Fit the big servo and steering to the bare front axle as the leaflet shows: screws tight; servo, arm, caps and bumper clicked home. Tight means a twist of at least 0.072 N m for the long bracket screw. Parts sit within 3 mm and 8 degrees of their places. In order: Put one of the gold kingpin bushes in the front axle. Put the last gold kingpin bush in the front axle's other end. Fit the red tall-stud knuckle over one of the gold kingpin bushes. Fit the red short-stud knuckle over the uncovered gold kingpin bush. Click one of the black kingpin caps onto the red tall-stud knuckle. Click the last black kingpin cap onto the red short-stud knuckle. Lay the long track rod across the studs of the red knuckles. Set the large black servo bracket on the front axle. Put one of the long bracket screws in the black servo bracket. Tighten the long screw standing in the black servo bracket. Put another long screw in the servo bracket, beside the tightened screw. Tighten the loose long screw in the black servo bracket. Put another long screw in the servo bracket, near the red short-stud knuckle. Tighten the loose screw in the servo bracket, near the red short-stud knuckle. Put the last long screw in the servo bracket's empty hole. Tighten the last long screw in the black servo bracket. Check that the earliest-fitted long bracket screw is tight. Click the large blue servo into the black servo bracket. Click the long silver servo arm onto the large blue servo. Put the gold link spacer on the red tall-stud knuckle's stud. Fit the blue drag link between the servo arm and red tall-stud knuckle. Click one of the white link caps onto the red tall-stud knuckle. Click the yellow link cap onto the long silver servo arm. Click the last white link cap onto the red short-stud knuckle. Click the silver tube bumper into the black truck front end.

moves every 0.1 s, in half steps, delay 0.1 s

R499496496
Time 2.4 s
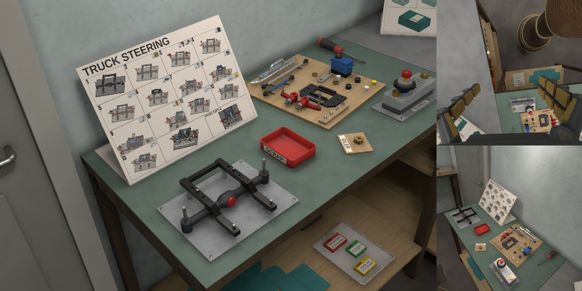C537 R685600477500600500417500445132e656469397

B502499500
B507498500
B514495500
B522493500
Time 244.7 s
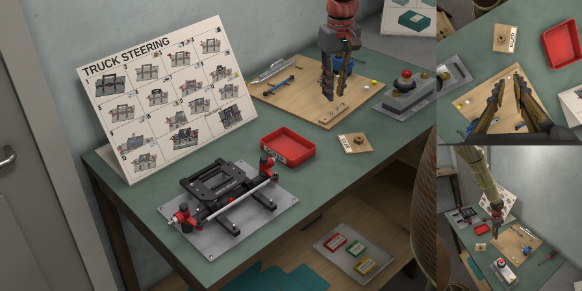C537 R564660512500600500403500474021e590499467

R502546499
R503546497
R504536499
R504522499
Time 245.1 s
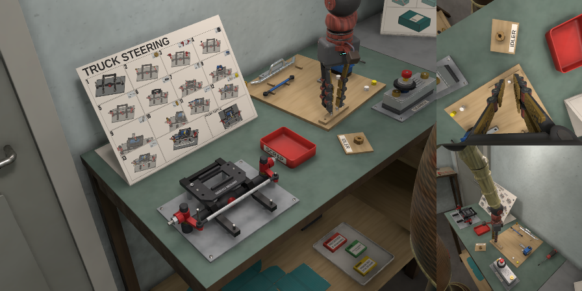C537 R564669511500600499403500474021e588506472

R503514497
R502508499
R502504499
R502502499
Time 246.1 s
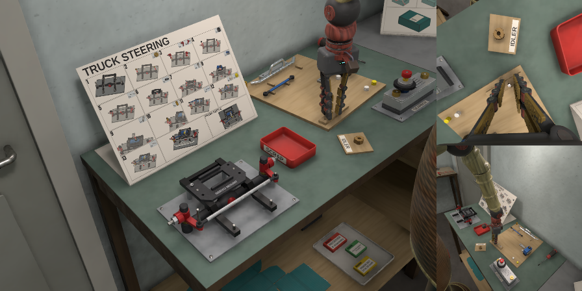C537 R564674511500600500403500474021e586510474

hold
hold
hold
hold
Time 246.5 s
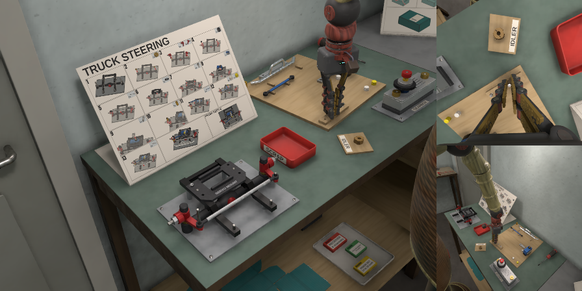C537 R564674511500600500403500474008e586510474

R502486499
R502468499
R502440499
R501418497
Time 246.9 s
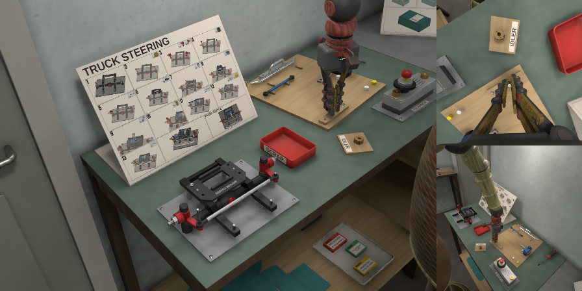C537 R564670512500600500403500474008e587508472

R496402493
R488402483500498500500
R468418466500492500500
R448438447499488498500
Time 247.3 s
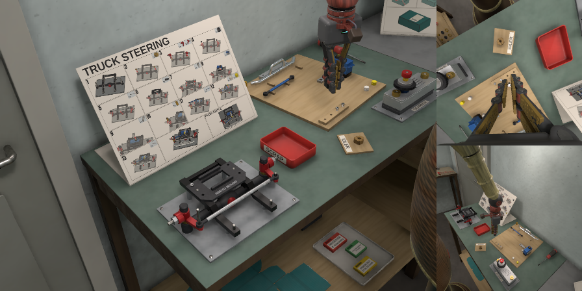C537 R562651509499600501404500473008e592494463

R432462431497486499500
R423480423498484501500
R422494420498482501500
R422498420498482501500
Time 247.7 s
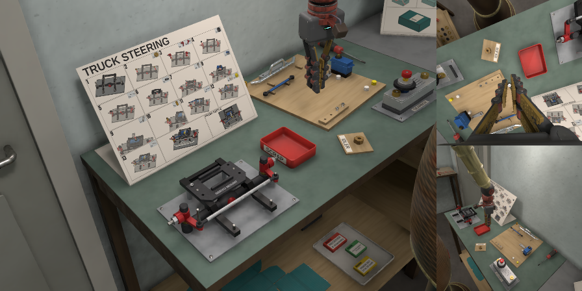C537 R547644495500600501407500463008e587488452

R423498422498484501500
R423498422499484503500
R424498419499482503500
R424498419498482501500
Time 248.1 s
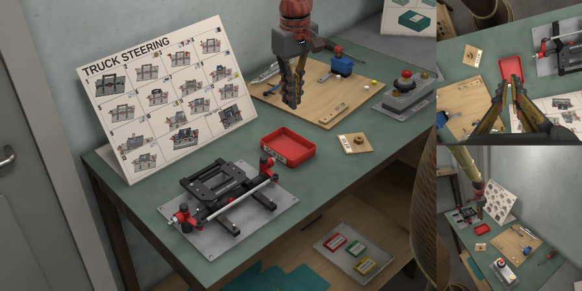C537 R530644479500600501412501452008e579488443

R422498420498482501500
R421498422499482503500
R423500422499482503500
R422498420499484503500
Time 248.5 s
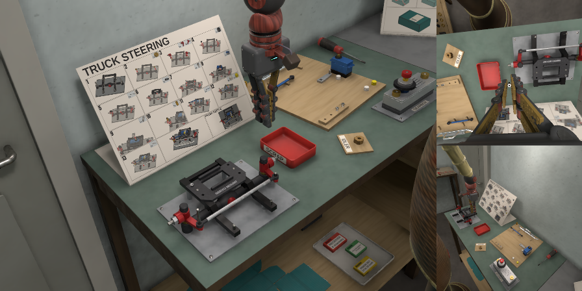C537 R513644462500600501419501441008e570490435

R424498419498484501500
R422500420498482501500
R423506422498482501500
R423510422499484503500
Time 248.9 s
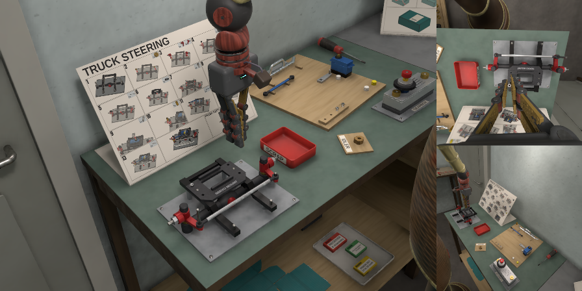C537 R496644446501600501427501431008e561493426

R428520426499484503500
R440532435499486503500
R458542453499490503500
R474544470499494503500
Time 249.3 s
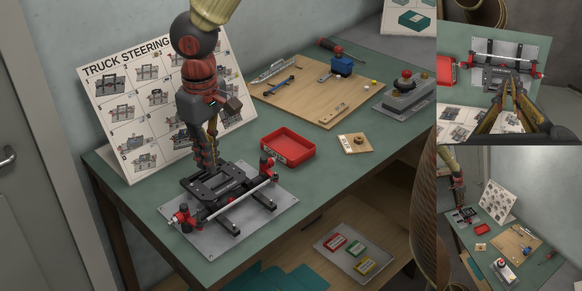C537 R481650431501600501435501424008e551500419

R489538487
R499526496499498503500
R504514501
R504508501
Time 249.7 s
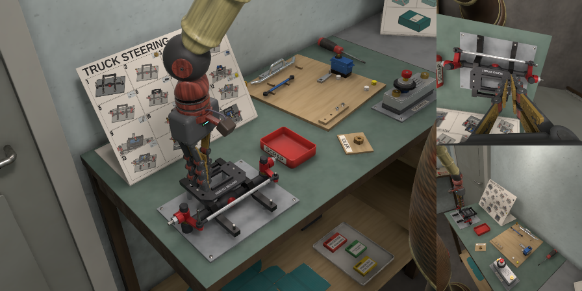C537 R479658429500600500437500422008e545507418

R502504499
hold
hold
R504496499
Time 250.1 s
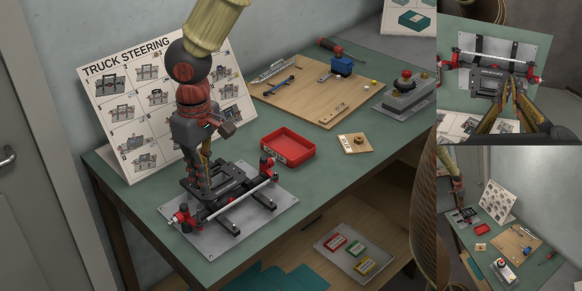C537 R479659429500600500437500422008e545508418

hold
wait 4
R502498499
R503502501497500499500
R503506501
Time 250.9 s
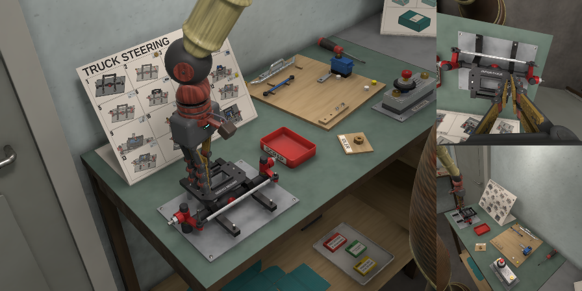C537 R479659429500600500437500422008e545508418

R503508501496500501500
R503508501
R504506501498500501500
R504506499
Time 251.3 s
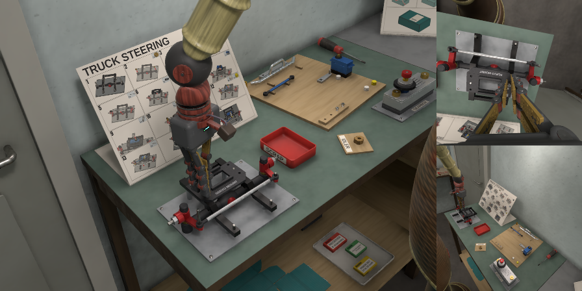C537 R478662429500600498437498423008e544510419

R503508497
R504508499
R504506499
R502506499
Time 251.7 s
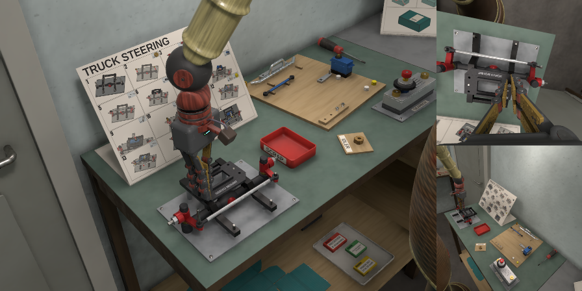C537 R479664429500600497437498423008e543511419

R502506499
R504496499
hold
hold
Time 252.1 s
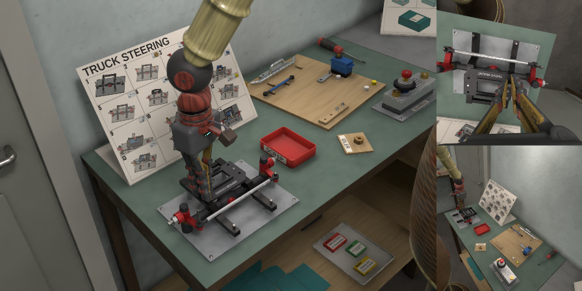C537 R479665429500600498437498423008e542512419

hold
hold
hold
R499496498502544499500
R499496496506590498500
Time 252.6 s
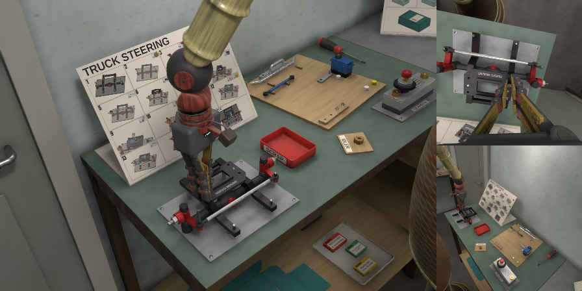C537 R479665429500600498435498424008e543512419

R497496497504614499500
R495496497502618499500
R496496499500620500500
R494496502501622502500
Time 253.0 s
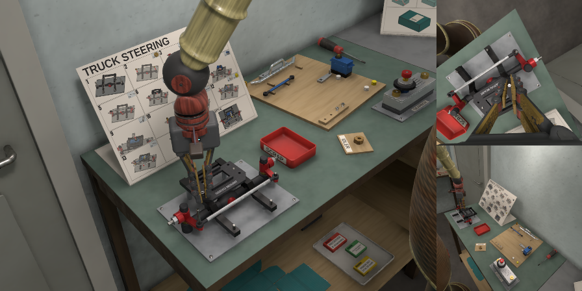C537 R477665428501600500400501496008e542512418

R495496504501622502500
R495496506503622501500
R497496505502622499500
R498496507501618502505
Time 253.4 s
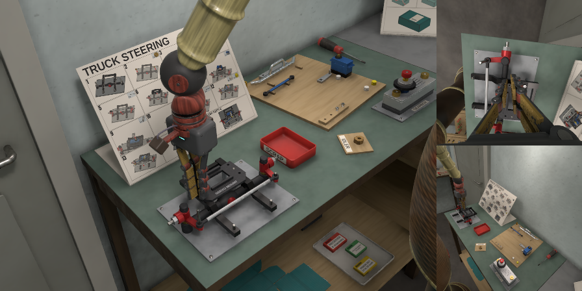C537 R476665429501600500434500575008e541513418

R500496506501582502500
hold
R502496499503468501500
R505498494501412502500
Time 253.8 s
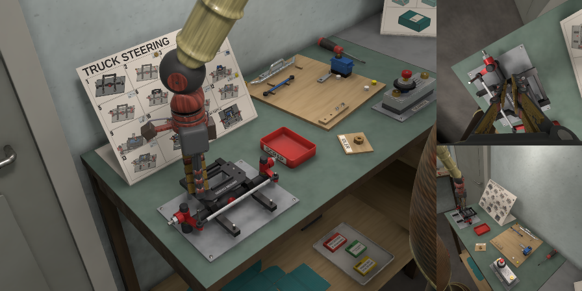C537 R476665430500600500474500596013e541513419

R508498491500384500500
R510496493500378500500
R509494495500378500500
R510496497500378500500
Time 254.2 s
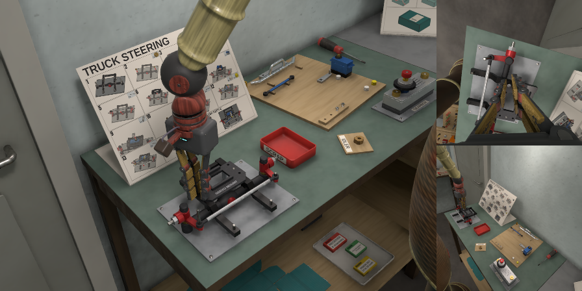C537 R476665429500600500411500546013e541513418

R510498499498378501500
R510498499498378501500
R509496501500380500500
R509496503500382500495
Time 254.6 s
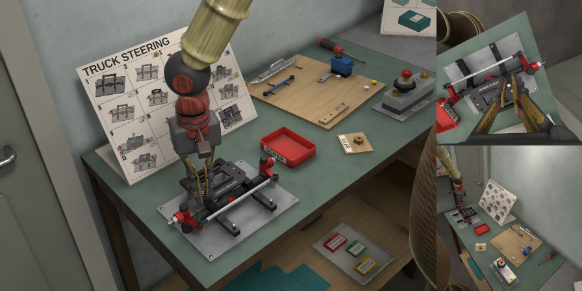C537 R478665428500600500408500460013e542512418

R507496502500418500500
R504496501500470500500
R501496497500534500500
R499496496500586500500
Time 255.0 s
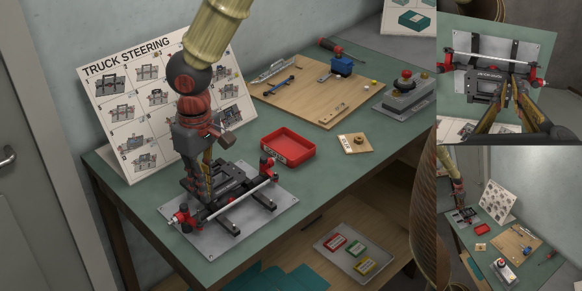C537 R479665429500600500433500425011e542512418

R497496497500612500500
R495496497500620500500
R496496499501622502497
R494496502503622501500
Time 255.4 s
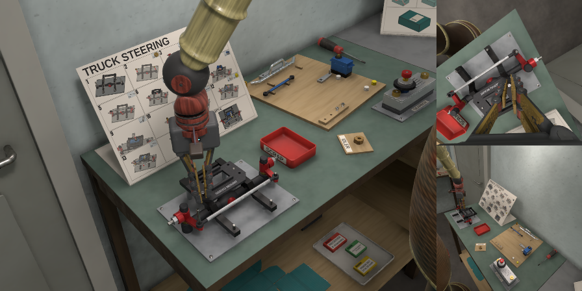C537 R477665428501600500400501497008e542512418

R494496502501622502500
R495496504501622502500
R497496505501622502500
R498496507500618500505
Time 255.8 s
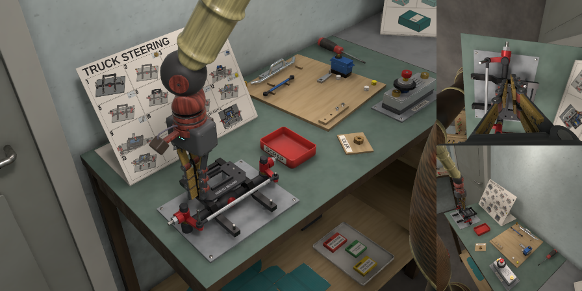C537 R476665429500600500434500575008e541513418

R499496504500582500500
hold
R502496499503468501500
R505496494501412502500
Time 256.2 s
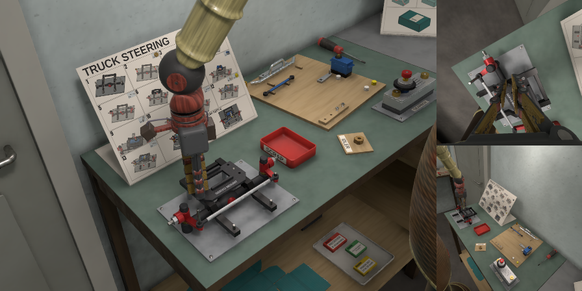C537 R476665430500600499474501597013e541513419

R508496491501384502500
R510496493500378500500
R511496496500378500500
R510496499498378501500
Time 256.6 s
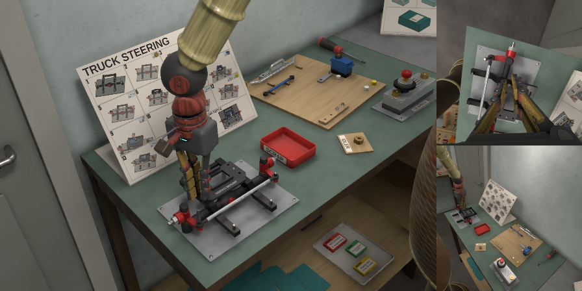C537 R476665428500600500411500546013e541513418

R510496499498378501500
R508496500500378500500
R509496501500378500500
R509496501500382500495
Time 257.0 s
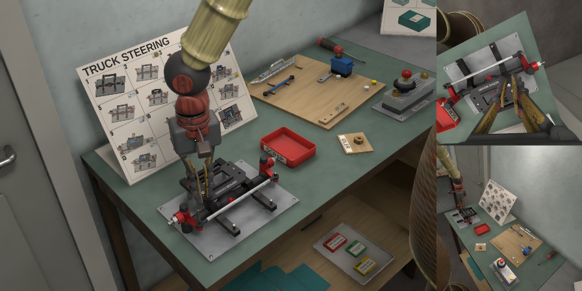C537 R478665428500600500408500460013e542512418

R507498502500420500500
hold
R502496499500532500500
R499496496500586500500
